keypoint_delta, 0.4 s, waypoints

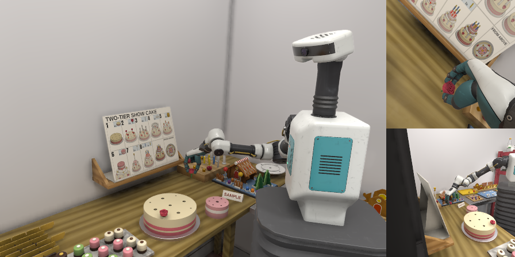R 13 560 1356, -7 100 4, -86 -8 51, 22, tips 15 27 124, 25 63 126, 7 65 125, -10 43 56, -22 42 51. Base. Camera 691, 1 25 97, 100 -4 0

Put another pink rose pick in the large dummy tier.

R485491348488499510507502473t502515497i498492498m500495498r500500500l500500500 B500500500
